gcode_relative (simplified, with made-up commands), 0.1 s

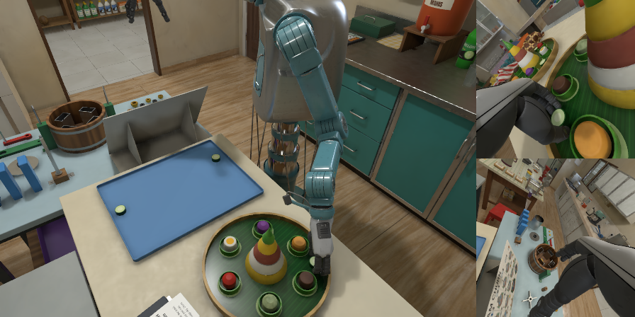R 504 35 479, 0 0 -100, 100 0 0, 96, tips 15 -12 123, 21 106 124, 4 106 125. L 17 668 23, 0 0 -100, 7 -100 0, 35, tips 15 -22 124, 22 -72 125, 4 -72 125. Base. Camera 240 1146 813, -2 -76 -65, -100 3 0

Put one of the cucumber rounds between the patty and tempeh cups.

T2 G91 G1 X0.5 Y-0.6 Z8.5 A0.0 B0.0 C0.0 S37.5
